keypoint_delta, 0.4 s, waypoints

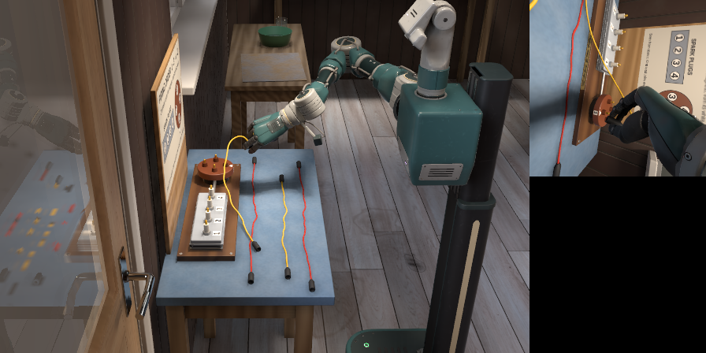R -40 865 1709, -54 68 50, -68 1 -73, 9, tips 15 31 124, 24 55 126, 6 57 125, -10 43 56, -22 42 50. Base. Camera 1001, 0 49 87, 100 0 0

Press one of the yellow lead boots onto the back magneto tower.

R422548480464417535476417550t502515495i498491497m500493497r500500500l500500500 B500500500
